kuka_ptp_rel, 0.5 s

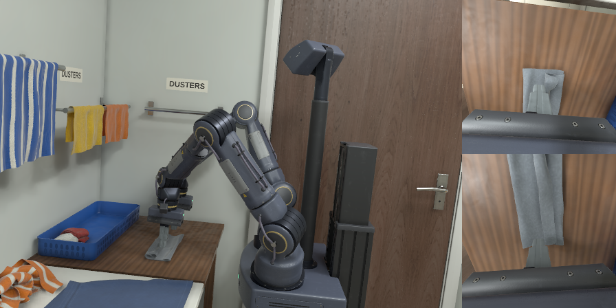R joints -12 29 -5 109 -26 46 -64, 443 -177 49, 5 0 -100, 100 -1 5, 0. L joints -20 41 11 101 -35 52 144, 438 20 50, 5 0 -100, 100 0 5, 0. Torso joints 420. Base. Camera 131 1373 552, 8 -99 -13, -99 -9 8

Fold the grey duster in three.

R: PTP_REL {A1 1.24, A2 7.18, A3 1.42, A4 -9.86, A5 2.55, A6 5.90, A7 -2.40}
R: GRIP(0.3)
L: PTP_REL {A1 1.79, A2 6.37, A3 0.56, A4 -9.92, A5 2.80, A6 5.34, A7 -5.16}
